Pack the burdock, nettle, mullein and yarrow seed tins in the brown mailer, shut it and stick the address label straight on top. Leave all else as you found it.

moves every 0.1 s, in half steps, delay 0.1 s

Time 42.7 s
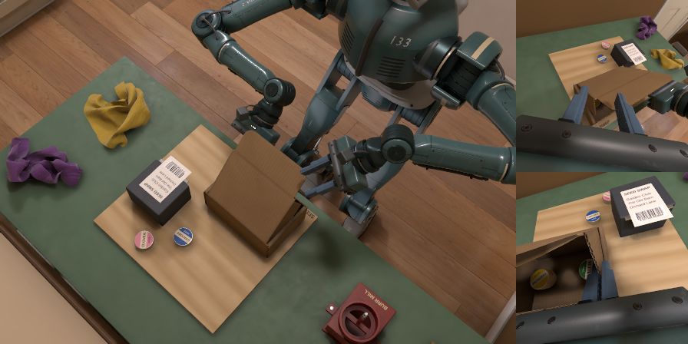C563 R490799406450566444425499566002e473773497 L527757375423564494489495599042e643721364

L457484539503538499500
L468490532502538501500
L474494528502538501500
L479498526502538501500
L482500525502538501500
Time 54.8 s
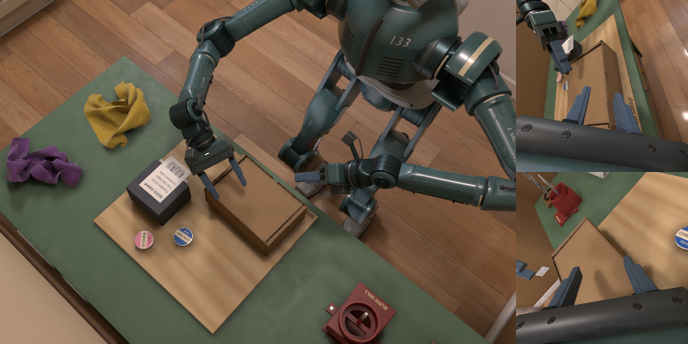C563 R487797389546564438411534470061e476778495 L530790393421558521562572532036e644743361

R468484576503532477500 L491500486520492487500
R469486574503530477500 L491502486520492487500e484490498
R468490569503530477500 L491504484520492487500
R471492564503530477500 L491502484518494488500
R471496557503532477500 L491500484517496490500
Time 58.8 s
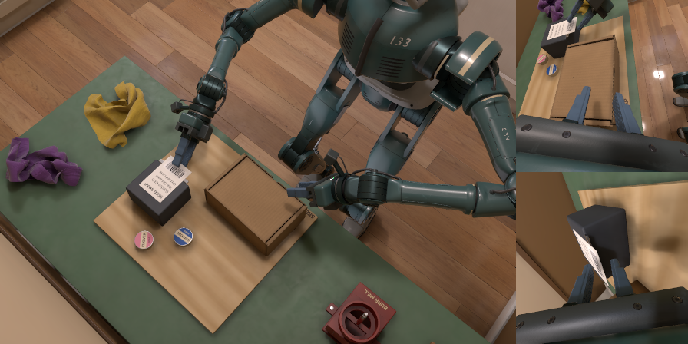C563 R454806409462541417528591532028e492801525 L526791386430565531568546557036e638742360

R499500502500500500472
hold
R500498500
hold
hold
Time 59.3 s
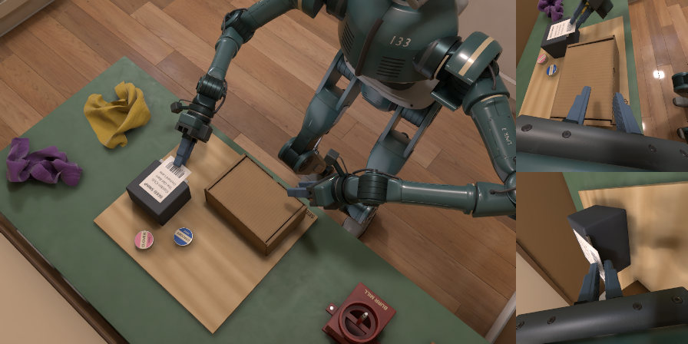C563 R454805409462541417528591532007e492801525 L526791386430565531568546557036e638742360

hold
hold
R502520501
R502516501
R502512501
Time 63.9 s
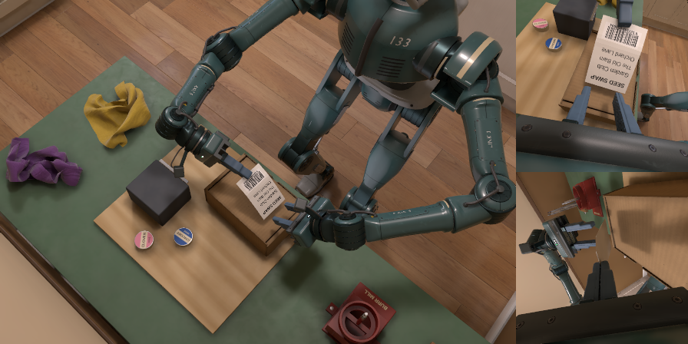C563 R499782389580541457470591530000e481777481 L518790370442567546562500578036e623746359

hold
hold
hold
R497516501 L493504508
R494530504500498500500 L483510517
R493538506 L477516525
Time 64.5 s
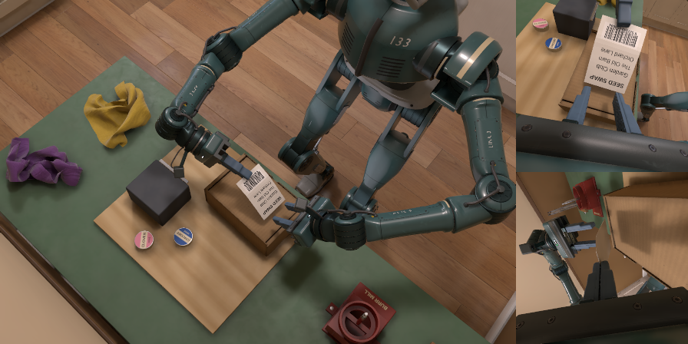C563 R499783389580541457470591529000e482777481 L517791370442567546562500578036e622746359

R493536506 L474518528500498500500
R493536508 L473518530e473496502
R490536509 L474516528e475496503
R490534509 L478512523
R490534509 L484512518
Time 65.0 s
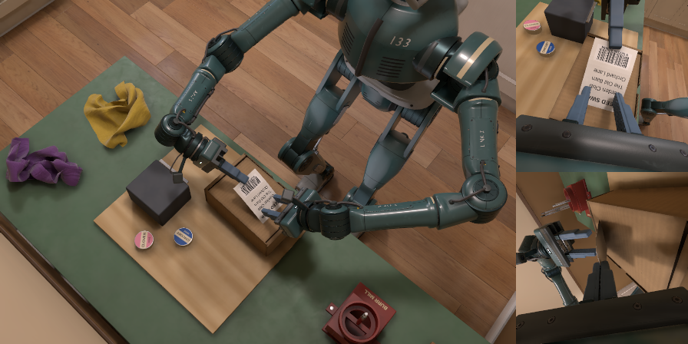C563 R497793391581541457470591529000e482781482 L511795377442567546562500579036e616746360

R490532509 L489518511
R490530509 L493528506
R493518506 L497530503
L500526500
L501518498
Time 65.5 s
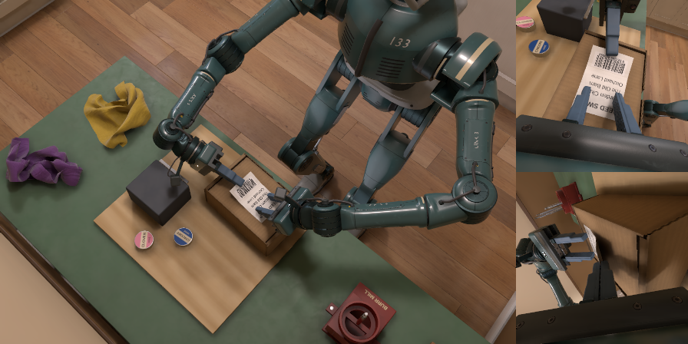C563 R495800393581541458470591529000e483783484 L508801380442567546562500579036e613749360

R500500500500500500513 L503520499501500498500
hold
L504520501
hold
hold
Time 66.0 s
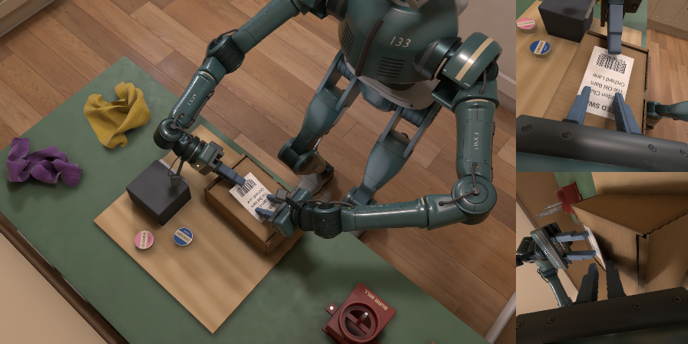C563 R495800393581541458470591529013e483783484 L508801380440566546562502579036e614750360

hold
hold
hold
R497502497
hold
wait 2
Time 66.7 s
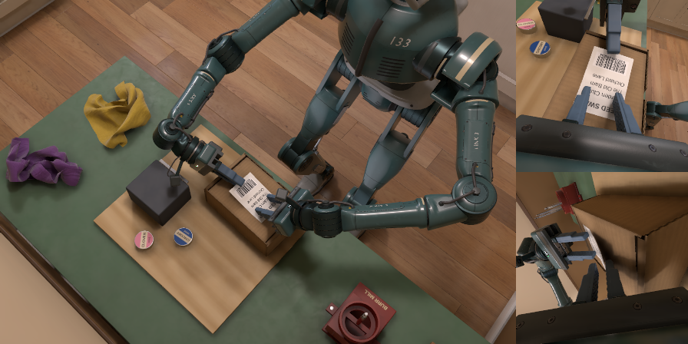C563 R495800393581541458470591529013e483783483 L508801380440566545562502579036e614750360

R483498515
R469494531500500500537
R460482542
R463468545 L504516501
R465446551 L501498503
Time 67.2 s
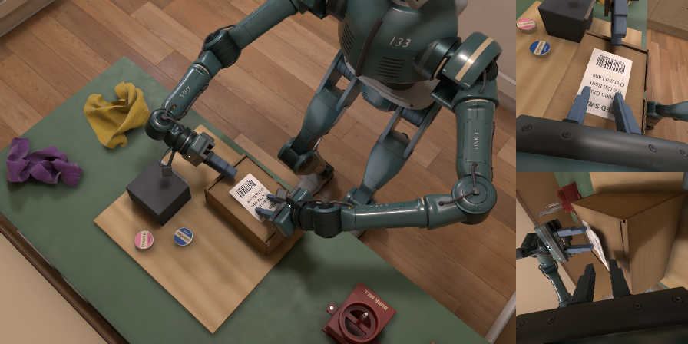C563 R488798400581541457470591529027e481782488 L508801380440566545562502579036e614750360

R467430556 L497480507
R473432552 L477476525
R481444542 L461488538
R489470523 L466518532
L483536515
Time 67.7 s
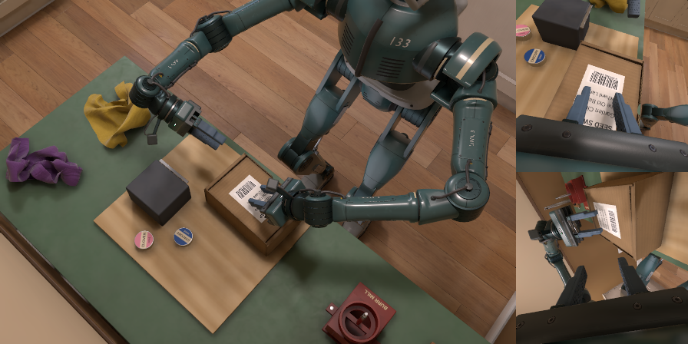C563 R481782412581541457470591529050e475778497 L502798386442567546562500578036e609748361

L497532503
L501518503
L501498503
L496478505
L477470521
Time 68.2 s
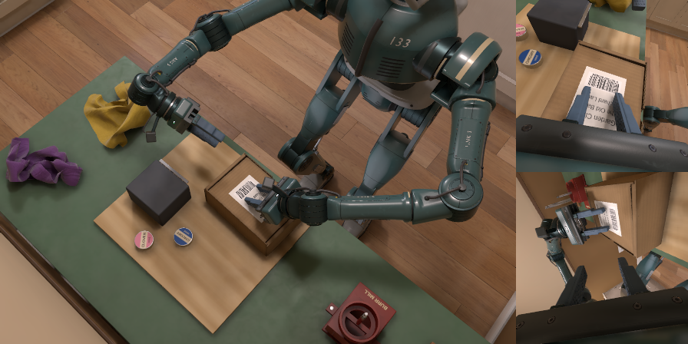C563 R481782412581541457470591529050e475777498 L501801387441567546562501579036e607750362

L463478539
L467510534
R500500500 L481532516
L494536504e490514505
L499524502
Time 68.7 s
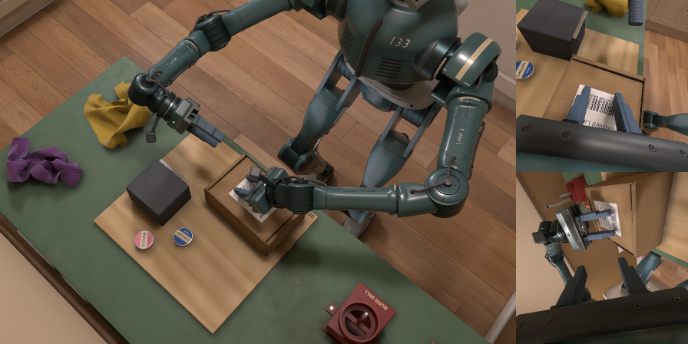C563 R481782412581541457470591529050e475777498 L494801393441567546562500579036e600749364

L502520501
hold
hold
hold
L506498502
L510476497500500494534
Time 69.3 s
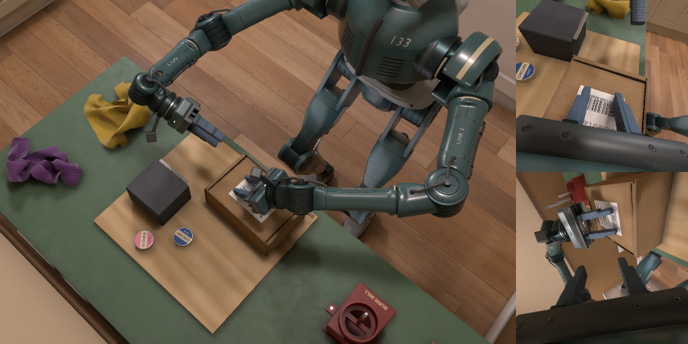C563 R481782413581541457470591529050e475777498 L494801393440566546562502579036e600749364

L526452482
L549442468
L569450456
L576458450
L576462450
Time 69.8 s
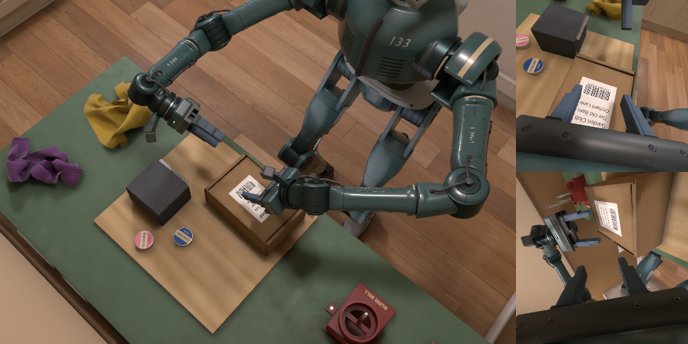C563 R481782412581540457470591529050e475777498 L503791388441567545561500579065e610743361

L573464451e572486492
L564468458e562484496
L549476468
L526488482
L509494493
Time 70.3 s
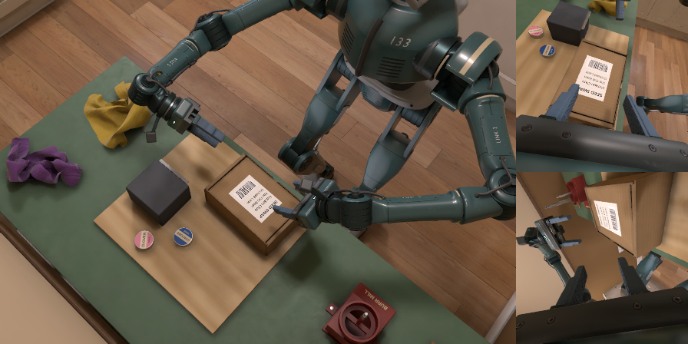C563 R481782412581541457470591529050e475777498 L521782376441567545561500579070e627740359

L500500500
hold
hold
hold
hold
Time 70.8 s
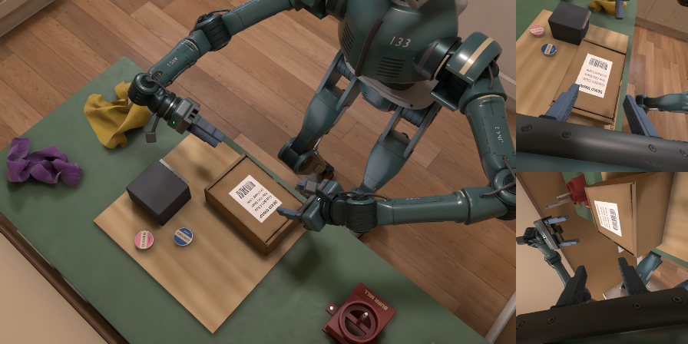C563 R481782412581541457470591529050e475777498 L522781375442567546562500579070e628740359

hold
hold
hold
hold
hold
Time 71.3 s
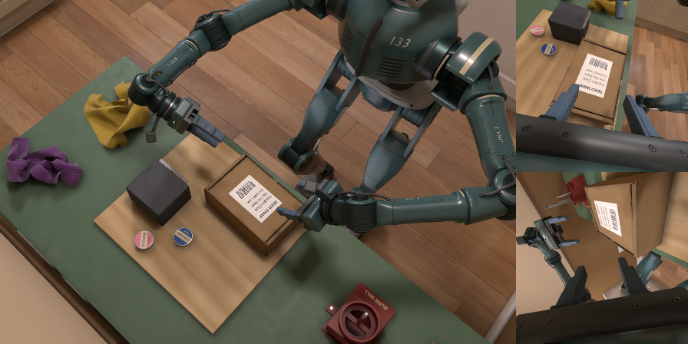C563 R481782412581541457470591529050e475777498 L522781375442567546562500579070e628740359

done
